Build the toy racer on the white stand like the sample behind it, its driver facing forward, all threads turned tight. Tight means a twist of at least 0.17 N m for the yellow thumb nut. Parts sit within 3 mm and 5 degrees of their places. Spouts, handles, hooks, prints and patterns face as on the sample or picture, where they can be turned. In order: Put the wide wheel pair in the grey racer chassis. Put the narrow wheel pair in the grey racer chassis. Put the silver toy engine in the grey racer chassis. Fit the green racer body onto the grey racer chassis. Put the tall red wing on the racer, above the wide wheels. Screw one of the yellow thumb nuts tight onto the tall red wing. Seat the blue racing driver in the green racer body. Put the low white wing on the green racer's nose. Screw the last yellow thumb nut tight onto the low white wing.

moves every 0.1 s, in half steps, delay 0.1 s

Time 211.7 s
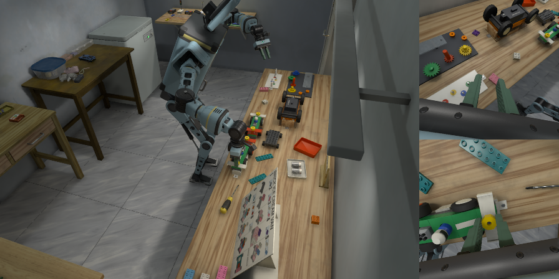C540 R527762518500600500441500419024e464691560 L595725737529572437409500459027e541678838

R501500502502606499500
R501500502502596499500
R501500502502580499500
R501500502502572499500
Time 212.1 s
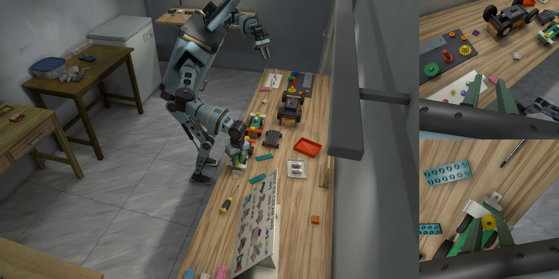C540 R526762517500600500404500472024e464690559 L595724737529572437409500459027e541678838

R501500502502570499500
R501500502502570499500
R501500502502570499500
R501500502501570498500
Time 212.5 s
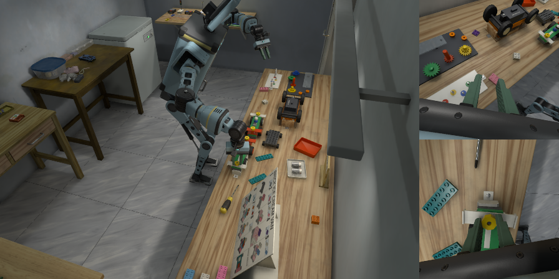C540 R526762517499600500402499517024e464690559 L595725737529572437409500459027e541678838

R501500502501570498500
R501500502502570499500
R502500501502570499500
R502500501502572499500
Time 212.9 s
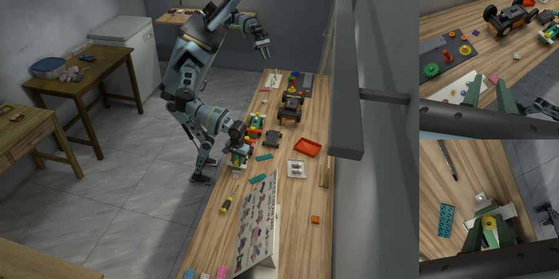C540 R526762518500600500423500564024e464690559 L595725737529572437409500459027e541678838

R500500500500488500500
hold
hold
hold
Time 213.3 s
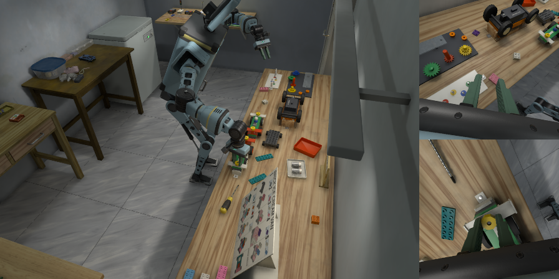C540 R527762518500600500420500561024e464690559 L595725737529572437409500459027e541678838

hold
R496500501501504502500
R496500501501510502500
R498500501500514500500
R500500500500514500500
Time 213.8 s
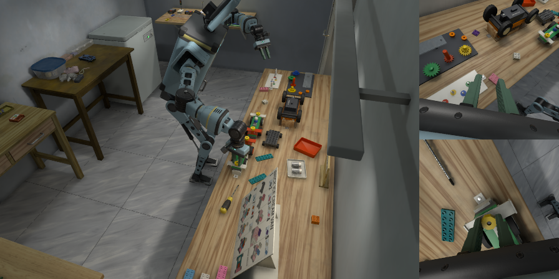C540 R526762518500600500424500565024e464690559 L595725737529572437409500459027e541678838

R500500500500516500500
R500500500500516500500
R500500500500514500500
R500500500500510500500
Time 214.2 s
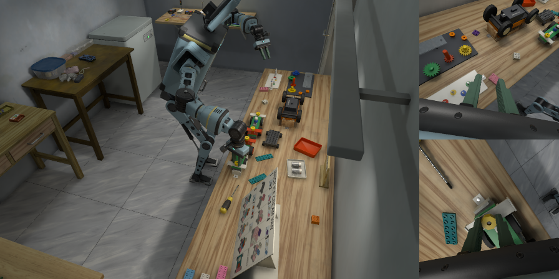C540 R526762518499600500430499571024e464690559 L595725737529572437409500459027e541678838

R500500500500508500500
R500500500500508500500
R500500500500508500500
R500500500500500500500
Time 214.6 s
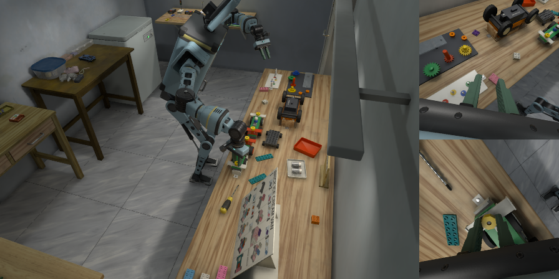C540 R526762518499600500433499574024e464690559 L595725737529572437409500459027e541678838

hold
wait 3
R500500500500498500511
hold
R500500500500500500500
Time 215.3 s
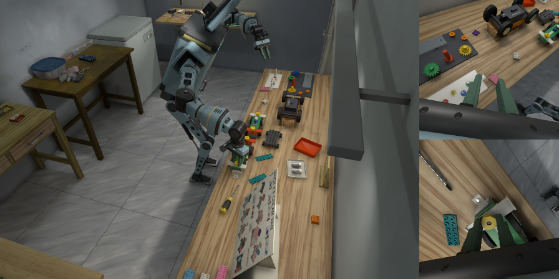C540 R526762518499600500432499573035e464690559 L595725737529572437409500459027e541678838

R500486500
R498466501
R492440502
R483420507
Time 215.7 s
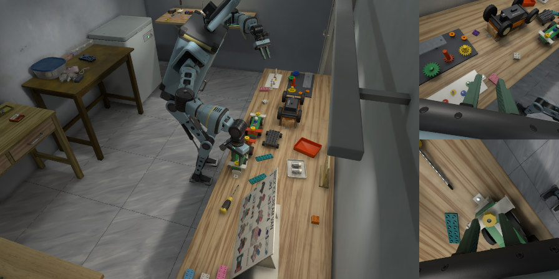C540 R526758518499600500432499573035e462688559 L595725737529572437409500459027e541678838

R470418510
R457434516
R455456516
R462476512
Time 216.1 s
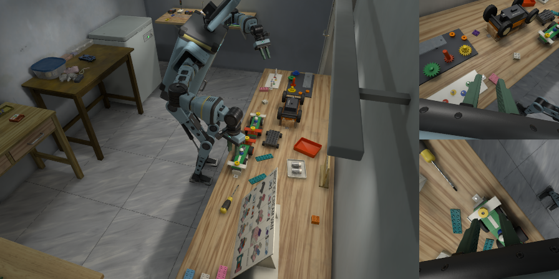C540 R519742520500600500432500573035e452679561 L595725737529572437409500459027e541678838

R475492509
hold
R498500501
hold
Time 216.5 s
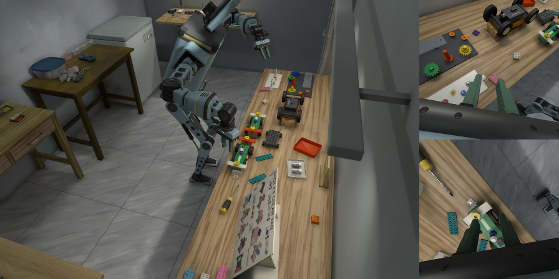C540 R515740522499600500432499573035e449677562 L595725737529572437409500459027e541678838

hold
hold
hold
hold
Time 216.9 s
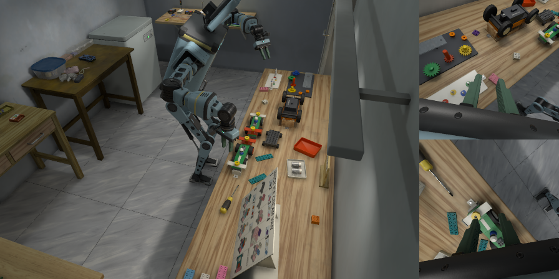C540 R514740522499600500432499573035e449677562 L595725737529572437409500459027e541678838

hold
hold
hold
hold
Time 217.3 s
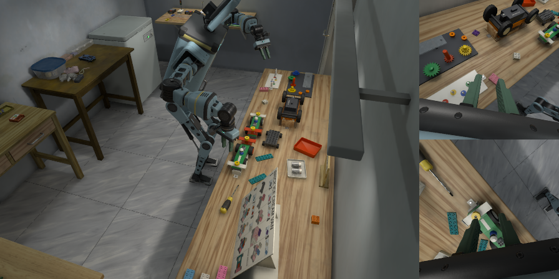C540 R514740522499600500432499573035e449677562 L595725737529572437409500459027e541678838

done
